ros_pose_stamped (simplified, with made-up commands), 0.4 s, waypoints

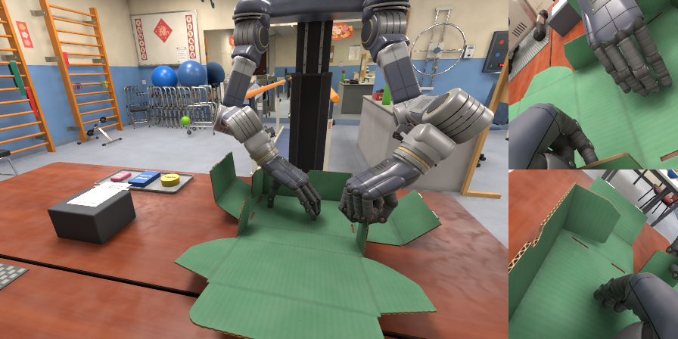R 474 -15 730, 2 2 -100, 16 99 3, 96, tips 15 -10 123, 21 106 124, 4 104 125, -12 106 121, -28 105 102. L 584 128 773, 11 0 -99, -17 98 -2, 0, tips 16 -36 107, 20 -50 107, 7 -45 62, -10 -43 56, -22 -42 51. Base. Camera 1011 24 1052, -90 -22 -38, -24 97 -2
right_pose: {position: {x: 0.4742, y: -0.0145, z: 0.7305}, orientation: {x: 0.080, y: 0.997, z: 0.013, w: 0.009}}
right_gripper: {position: 0.0960}
right_thumb: {thumb_x: 0.0153, thumb_y: -0.0096, thumb_z: 0.1230}
right_index: {index_x: 0.0209, index_y: 0.1057, index_z: 0.1238}
right_middle: {middle_x: 0.0044, middle_y: 0.1043, middle_z: 0.1254}
right_ring: {ring_x: -0.0122, ring_y: 0.1063, ring_z: 0.1212}
right_little: {little_x: -0.0284, little_y: 0.1047, little_z: 0.1020}
left_pose: {position: {x: 0.5843, y: 0.1278, z: 0.7734}, orientation: {x: -0.088, y: 0.994, z: -0.006, w: 0.057}}
left_gripper: {position: 0.0000}
left_thumb: {thumb_x: 0.0164, thumb_y: -0.0361, thumb_z: 0.1065}
left_index: {index_x: 0.0195, index_y: -0.0502, index_z: 0.1071}
left_middle: {middle_x: 0.0066, middle_y: -0.0452, middle_z: 0.0624}
left_ring: {ring_x: -0.0103, ring_y: -0.0431, ring_z: 0.0557}
left_little: {little_x: -0.0218, little_y: -0.0415, little_z: 0.0509}
base: {forward: 0.0000, left: 0.0000, turn_left: 0.000}

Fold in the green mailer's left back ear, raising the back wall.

right_pose: {position: {x: 0.4723, y: -0.0167, z: 0.7120}, orientation: {x: 0.082, y: 0.997, z: -0.002, w: 0.001}}
right_thumb: {thumb_x: 0.0170, thumb_y: -0.0083, thumb_z: 0.1235}
right_index: {index_x: 0.0209, index_y: 0.1064, index_z: 0.1236}
right_middle: {middle_x: 0.0024, middle_y: 0.1103, middle_z: 0.1264}
right_ring: {ring_x: -0.0121, ring_y: 0.1065, ring_z: 0.1211}
right_little: {little_x: -0.0280, little_y: 0.1042, little_z: 0.1025}
left_pose: {position: {x: 0.5541, y: 0.1232, z: 0.7770}, orientation: {x: -0.087, y: 0.989, z: -0.012, w: 0.118}}
left_gripper: {position: 0.0001}
left_thumb: {thumb_x: 0.0203, thumb_y: -0.0565, thumb_z: 0.0923}
left_index: {index_x: 0.0235, index_y: -0.0332, index_z: 0.0929}
left_middle: {middle_x: 0.0066, middle_y: -0.0449, middle_z: 0.0628}
left_ring: {ring_x: -0.0107, ring_y: -0.0426, ring_z: 0.0560}
left_little: {little_x: -0.0213, little_y: -0.0415, little_z: 0.0510}
base: {forward: 0.0000, left: -0.0001, turn_left: 0.000}
